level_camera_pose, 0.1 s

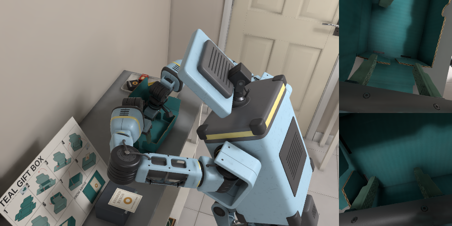R -39 1098 1254, -21 97 10, -42 0 -91, 69. L -67 1040 1093, 14 97 20, 89 -4 -45, 69. Base. Camera 1975, 3 63 77, 100 -5 0
R490775563479597510458500409069 L483760523514597520589496455069 B500500500

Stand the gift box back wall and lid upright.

R490779564481598509457500410069 L482764523513597519590496457055
